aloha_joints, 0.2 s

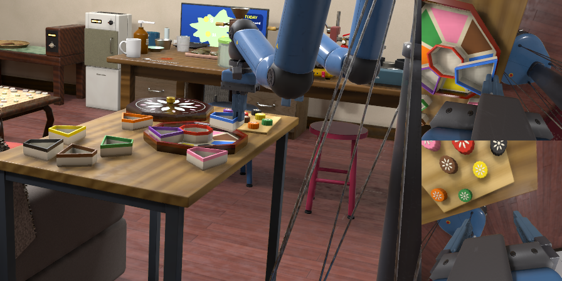R joints 34 -1 110 0 -109 -34, 366 -409 87, 0 0 -100, 0 -100 0, 94. L joints -43 10 98 0 -108 -38, 380 -65 92, 0 0 -100, -99 -16 0, 3. Torso joints 681. Base. Camera -384 1455 480, 47 -84 -26, -87 -50 5
[-0.754, 0.168, 1.711, -0.002, -1.880, -0.660, 0.03, 0.594, -0.012, 1.913, -0.002, -1.899, -0.596, 1.00, 0.681, 0.000, 0.000, 0.000]

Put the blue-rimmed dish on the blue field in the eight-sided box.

[-0.754, 0.165, 1.702, -0.003, -1.866, -0.660, 0.01, 0.594, -0.013, 1.913, -0.002, -1.899, -0.596, 1.00, 0.681, 0.000, 0.000, 0.000]
